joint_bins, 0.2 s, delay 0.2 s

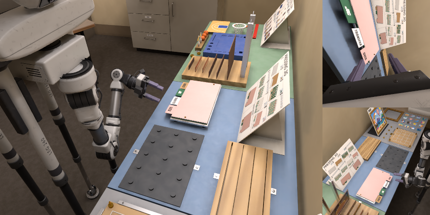R joints -125 1 25 134 96 109 -43, 396 316 103, 95 0 -31, 31 1 95, 68. Torso joints 647. Base. Camera 805 -540 786, -33 70 -63, 93 37 -8

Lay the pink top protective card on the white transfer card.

129 134 128 130 127 130 121 157 128 128 128 128
